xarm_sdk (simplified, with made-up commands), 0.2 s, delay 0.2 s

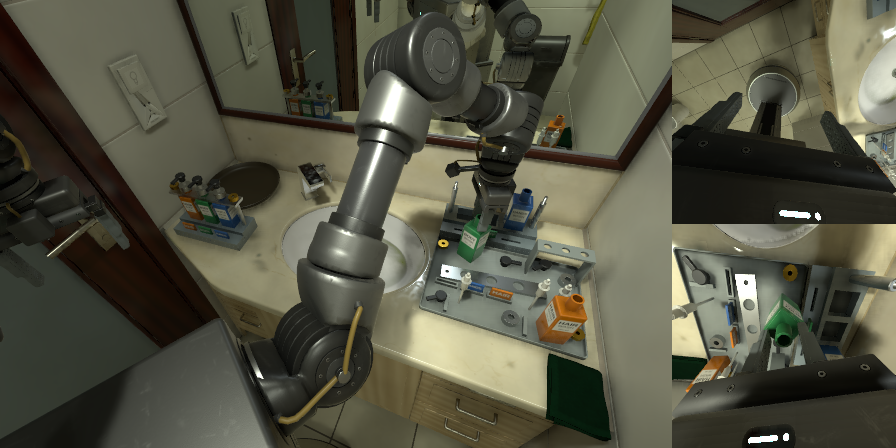R 190 -752 134, 0 0 -100, 80 -60 0, 38. L 387 -23 343, 0 0 -100, 0 -100 0, 110. Base. Camera -101 -212 690, 62 -33 -71, -54 -84 -9
right.set_servo_cartesian([189.5, -752.3, 134.4, -179.8, -0.2, 52.8])
right.set_gripper_position(296)
left.set_servo_cartesian([386.8, -23.1, 342.7, -179.9, 0.0, 0.0])
left.set_gripper_position(850)
base.move(0.0, 0.0, 0.0)

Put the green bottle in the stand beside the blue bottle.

right.set_servo_cartesian([190.0, -751.2, 130.3, -179.9, -0.1, 52.9])
left.set_servo_cartesian([386.5, -22.6, 342.8, -180.0, 0.0, 0.0])
